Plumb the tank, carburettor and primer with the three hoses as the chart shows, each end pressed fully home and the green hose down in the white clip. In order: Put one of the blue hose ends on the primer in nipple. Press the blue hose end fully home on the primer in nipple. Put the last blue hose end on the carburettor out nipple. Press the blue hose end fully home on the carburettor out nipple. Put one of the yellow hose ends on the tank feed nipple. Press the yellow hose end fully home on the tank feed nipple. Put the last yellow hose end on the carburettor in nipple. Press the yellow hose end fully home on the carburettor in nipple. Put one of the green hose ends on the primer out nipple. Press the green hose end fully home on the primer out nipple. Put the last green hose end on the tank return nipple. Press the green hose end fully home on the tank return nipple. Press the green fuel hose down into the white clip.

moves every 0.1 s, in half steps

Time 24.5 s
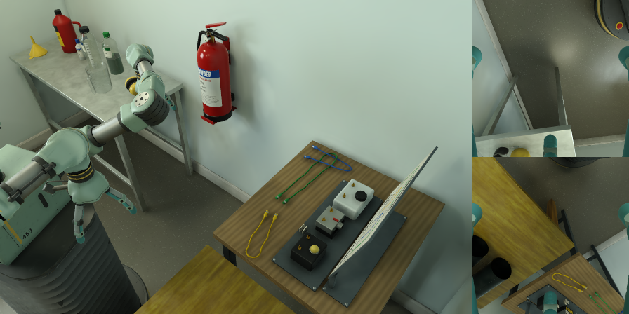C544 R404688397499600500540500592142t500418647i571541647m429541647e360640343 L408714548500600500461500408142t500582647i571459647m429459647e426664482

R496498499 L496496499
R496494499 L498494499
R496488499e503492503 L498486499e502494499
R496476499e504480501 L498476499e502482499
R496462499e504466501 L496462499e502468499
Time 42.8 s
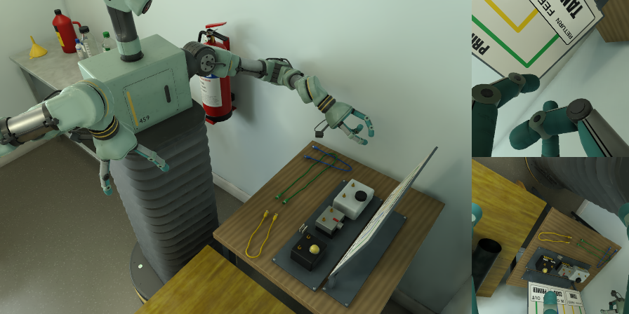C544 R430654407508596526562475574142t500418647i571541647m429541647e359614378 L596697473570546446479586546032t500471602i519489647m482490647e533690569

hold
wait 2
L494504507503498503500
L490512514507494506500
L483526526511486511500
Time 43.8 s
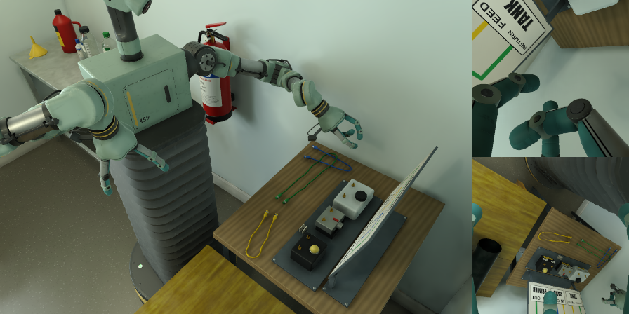C544 R430654407508596526562475574142t500418647i571541647m429541647e359614378 L591710484570565471455572553032t500471602i519489647m482490647e534690568

L461590576538454535500
L463588577537458539500
L465586575536464545500
L468582574530472552500
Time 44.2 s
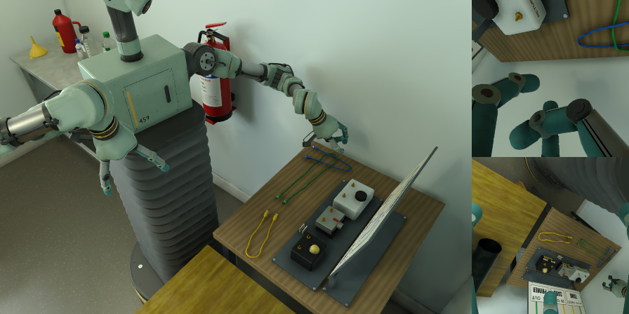C544 R430654407508596526562475574142t500418647i571541647m429541647e359614378 L584727498555583502428546552032t500471602i519489647m482490647e535692564

L469576570526480557500
L471572569520488563500e509488496
L474570565515492568500e508494494
L474570564512494572500e508498488
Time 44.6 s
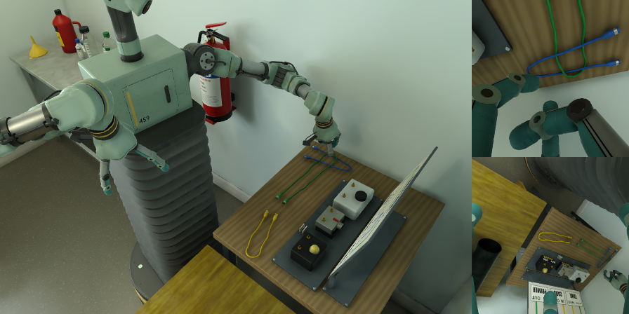C544 R430654407508596526562475574142t500418647i571541647m429541647e359614378 L579740510520597516413510549032t500471602i519489647m482490647e536690564

L475570562510496571500e508504477
L476570560510496571500e507512465
L476568558510498569500
L478560552509498560500
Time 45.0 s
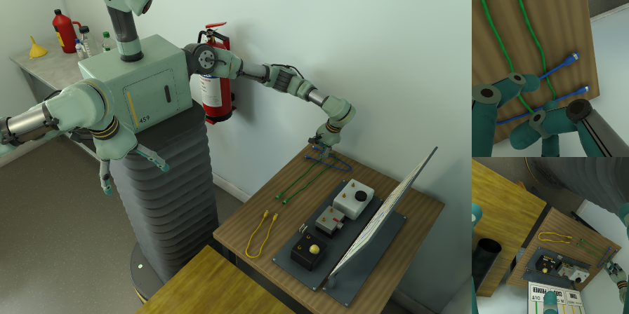C544 R431654407508596526562475574142t500418647i571541647m429541647e359614378 L574753521478595522417470547032t500471602i519489647m482490647e537691559

L480548544507498550500
L485534531505498535500
L488520522504498522500
L491510510503500511500
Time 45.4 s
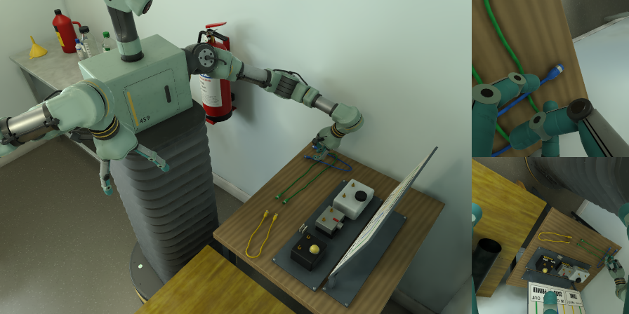C544 R431654407508596526562475574142t500418647i571541647m429541647e359614378 L571759526459588524424452545032t500471602i519489647m482490647e539693552

L494502507501500504500
hold
hold
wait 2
L495502503
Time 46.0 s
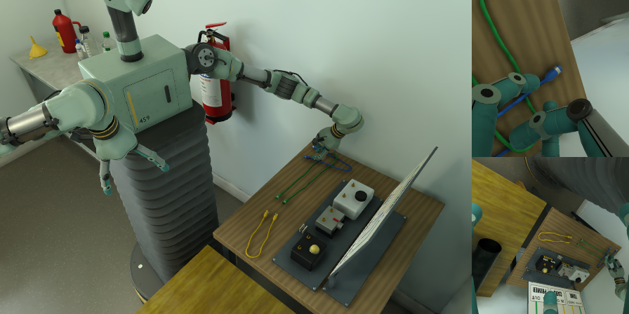C544 R431654407508596526562475574142t500418647i571541647m429541647e359614378 L571759526458587525425451545032t500471602i519489647m482490647e539694552

L492508506
L484518512
L479524517
L477528517501502498500
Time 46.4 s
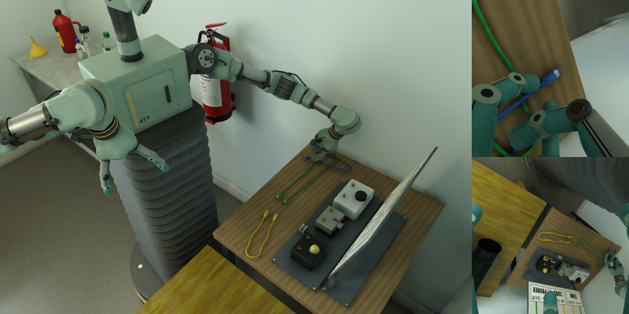C544 R431654407508596526562475574142t500418647i571541647m429541647e359614378 L569762528458587525425451545032t500471602i519489647m482490647e537695553

L479526515
L483522510
L488518507500500500500
L490512506
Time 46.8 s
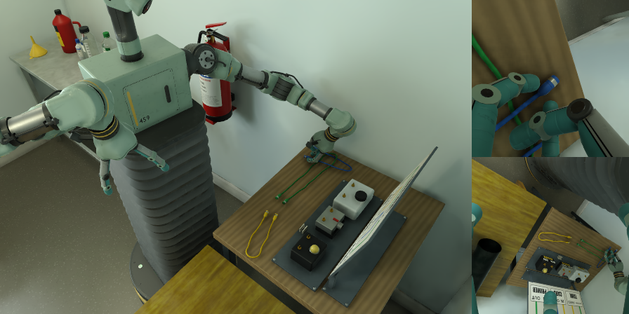C544 R430654407508596526562475574142t500418647i571541647m429541647e359614378 L567767530459588525425452545032t500471602i519489647m482490647e535698555

L493506504
hold
L496498501
hold
hold
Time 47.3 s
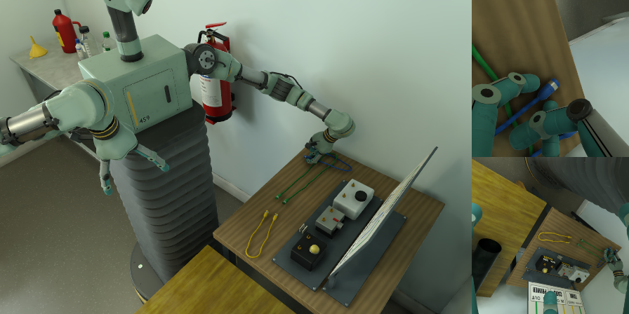C544 R431654407508596526562475574142t500418647i571541647m429541647e359614378 L566768530459587525425452545032t500471602i519489647m482490647e535698555

L498498501
L498500501
L499502502i499500499
Le497512487
L498502501i498499499
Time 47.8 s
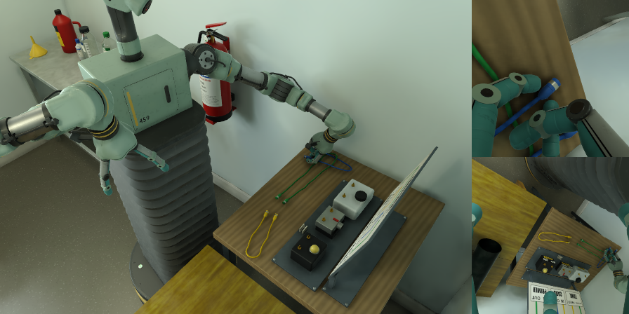C544 R430654407508596526562475574142t500418647i571541647m429541647e359614378 L566769530459587525425452545030t500471602i518490646m482491646e535699555

Li499498500m500498500
Li500497501m499497501
Li501497502m499495501
Li502496503m498494502
Li492503502m508502501
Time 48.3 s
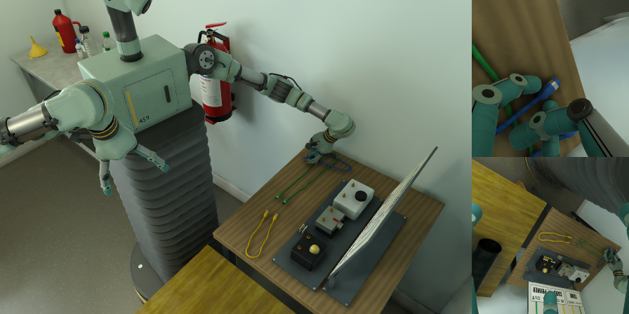C544 R430654407508596526562475574142t500418647i571541647m429541647e359614378 L566768530459588525425452545030t500471602i517490647m482490646e534699554

Li481511493m520510493
Li480511492m519510493
hold
Li485502494m513501495
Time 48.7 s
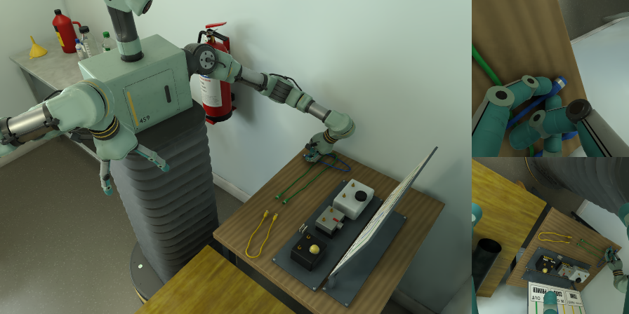C544 R431654407507596526562475574142t500418647i571541647m429541647e359614378 L566769531459587525425451545018t500471602i510499646m488497646e534700554

Li486500495m514500495
hold
hold
Lm515502493
hold
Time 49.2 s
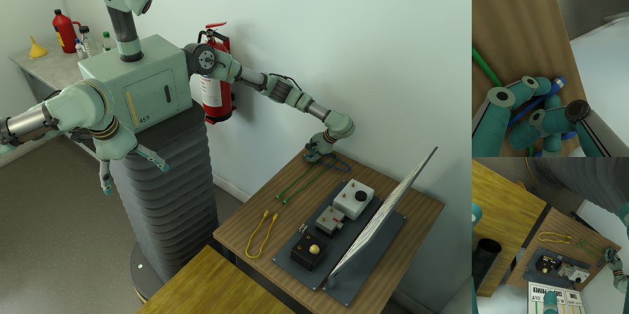C544 R430654407508596526562475574142t500418647i571541647m429541647e359614378 L566769531459587525425451545018t500471602i510498647m488496647e534700554

hold
Li485504489m516506490
Lm517506489
hold
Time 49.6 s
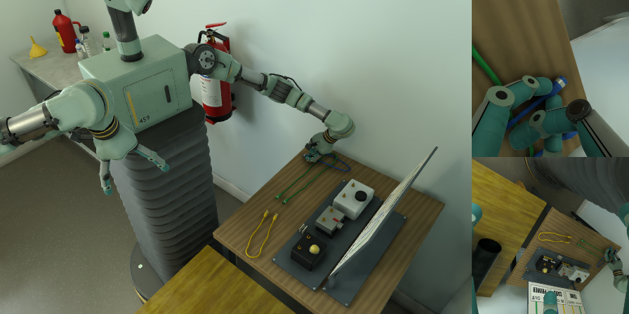C544 R431654407508596526562475574142t500418647i571541647m429541647e359614378 L566769530459587525425451545018t500471602i510500645m489499646e534700554

Li485501492m517502491
Li485500493m516501492
hold
hold
hold
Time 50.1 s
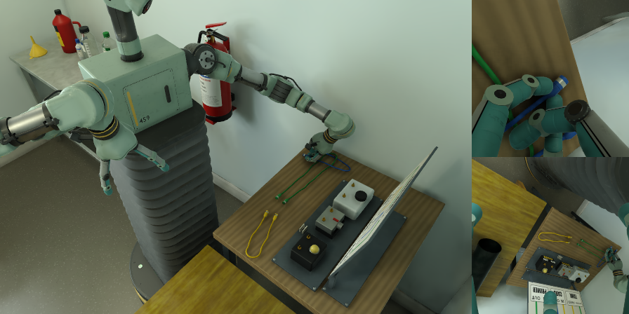C544 R431654407508596526562475574142t500418647i571541647m429541647e359614378 L566769530459587525425451545018t500471602i510500644m489499645e534700554

hold
L499492498
L502484494
L503472488
L505462481
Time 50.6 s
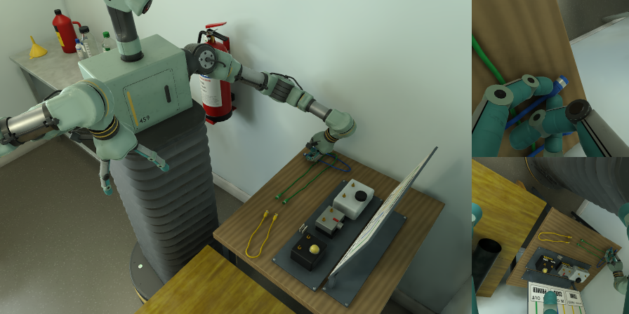C544 R431654407508596526562475574142t500418647i571541647m429541647e359614378 L567767529459587525425451545017t500471602i510500644m489499645e535699554

L505450466497500497500
L502444453494502492500
L494442436489502487500
L483448425485504479500
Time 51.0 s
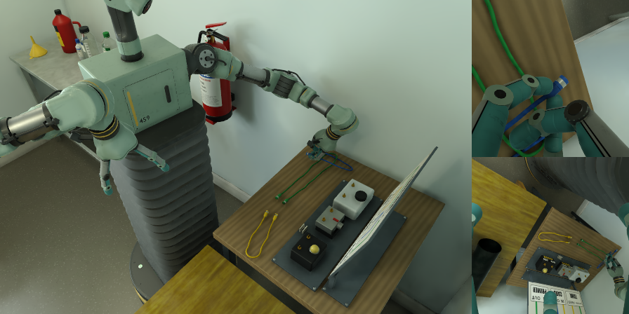C544 R431654407508596526562475574142t500418647i571541647m429541647e359614378 L567758520464590522423457548018t500471602i510500644m489499645e537694555

L476454413480504474500e497500512
L468460404477504469500e490514508
L463462399475506468500e488522499
L462464396474506466500e486526492
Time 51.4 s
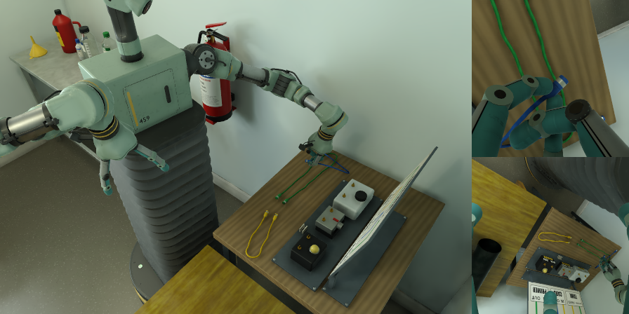C544 R430654407508596526562475574142t500418647i571541647m429541647e359614378 L563752504481598511419478554018t500471602i510500644m489499645e536695557

L462466396472506465500e486532484
L462466396472506465500e484536475
L461466398472506465500e482542466
L463466399474506466500e482544458
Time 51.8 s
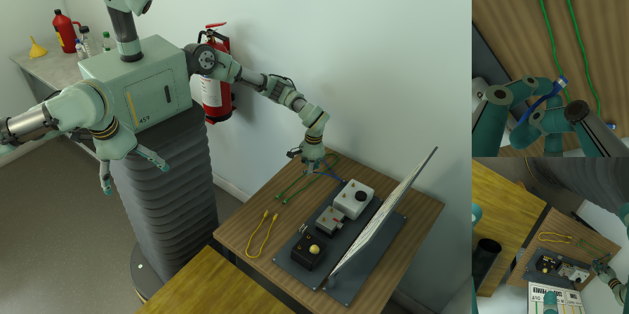C544 R430654407508596526562475574142t500418647i571541647m429541647e359614378 L558746485502600495419505559017t500471602i510500644m489499645e534700554

L463470399474506466500e478550451
L466476397472506465500e471556445
L468480398472506465500e462562440
L469484400473508464500
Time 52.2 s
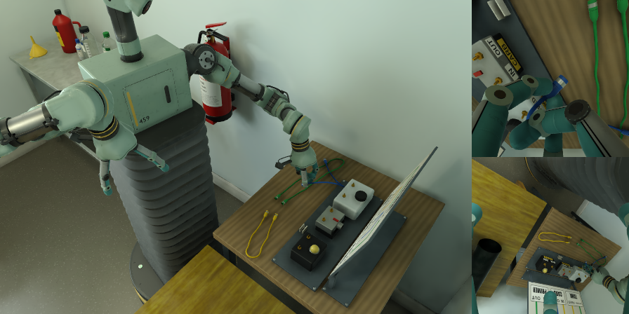C544 R430654407508596526562475574142t500418647i571541647m429541647e359614378 L553743467522595479425530559017t500471602i510499644m489499645e529709546

L470488403473508464500
L472492403473506464500
L472494403471506463500
L474494404471506463500
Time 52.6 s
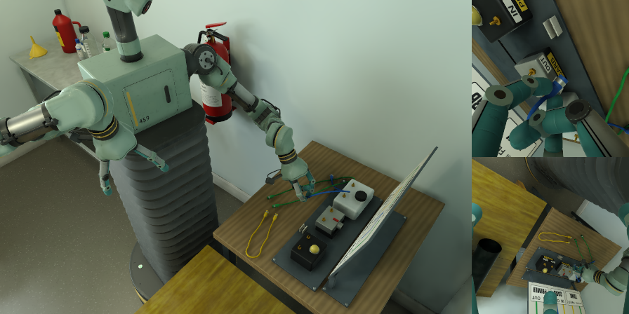C544 R430654407508596526562475574142t500418647i571541647m429541647e359614378 L549741449540584463436554555017t500471602i510499644m489499645e521719536

L474496404471508461500
L476494404473506462500
L478496407475506464500
L482498414475506468500
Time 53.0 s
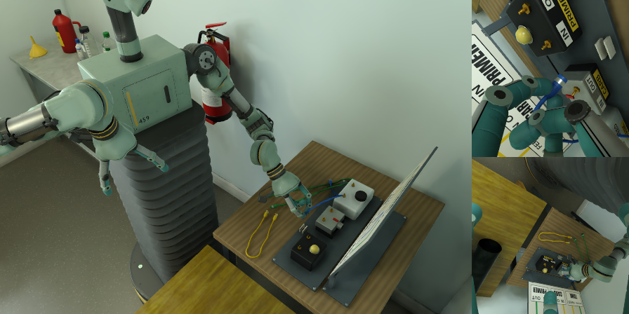C544 R430654407508596526562475574142t500418647i571541647m429541647e359614378 L545741432555567450452574547017t500471602i510499644m489499645e513726528

L491506427478506473500
L500512440485504479500
L507514458491502487500
L510514472494502492500
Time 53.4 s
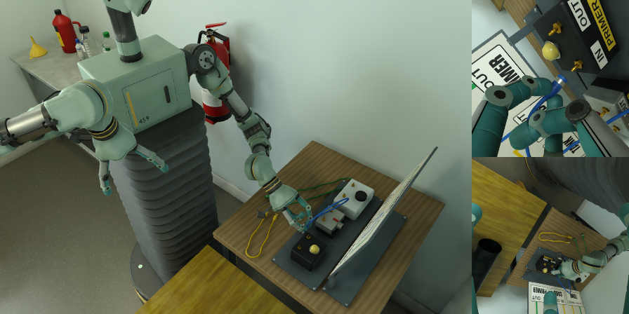C544 R430654407508596526562475574142t500418647i571541647m429541647e359614378 L545743421561556444462583541017t500471602i510499644m489499645e510727523

L510510484
L508508492
hold
hold
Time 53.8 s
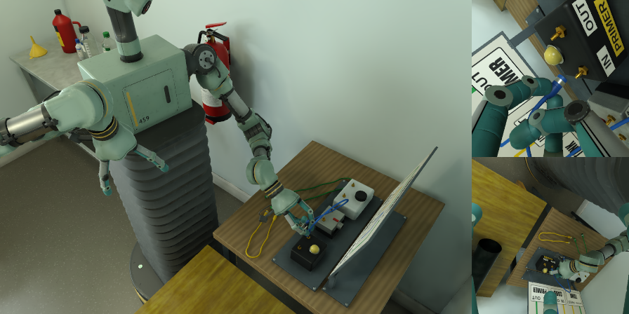C544 R430654407508596526562475574142t500418647i571541647m429541647e359614378 L547744420561555443463584540017t500471602i510499644m489499645e511727522

hold
hold
hold
L501498504
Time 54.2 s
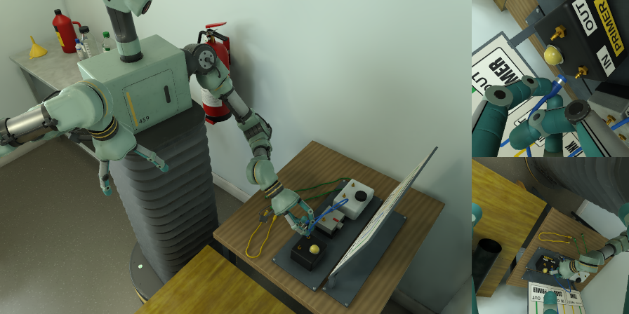C544 R430654407508596526562475574142t500418647i571541647m429541647e359614378 L547744420561555443463584540017t500471602i510499644m489499645e511727523

hold
hold
L501498502
hold
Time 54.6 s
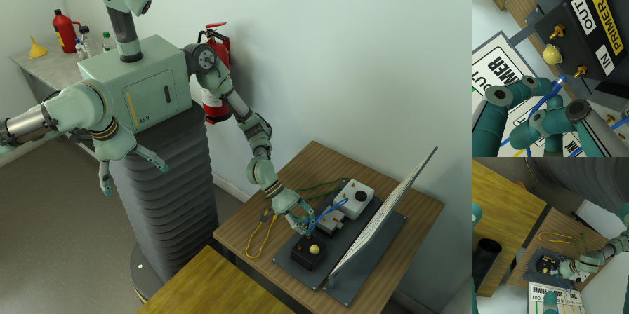C544 R430654407508596526562475574142t500418647i571541647m429541647e359614378 L547744420561555443463584540017t500471602i510499644m489499645e511727523

hold
hold
L499498504503500497500
L499500504505500491500
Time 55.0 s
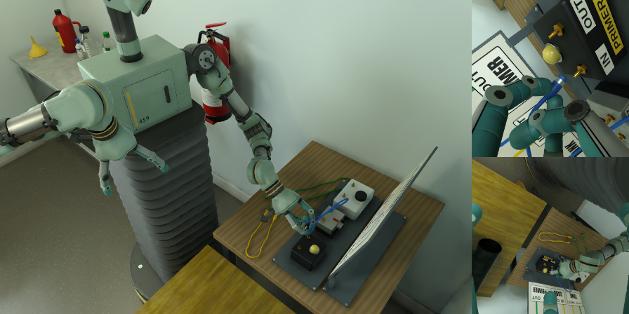C544 R430654407508596526562475574142t500418647i571541647m429541647e359614378 L547745420561555443464584541017t500471602i510499644m489499645e511727523

L498504506509500484500
L500508508510500478500e499502498
L501510511510500478500
L502510509507500483500
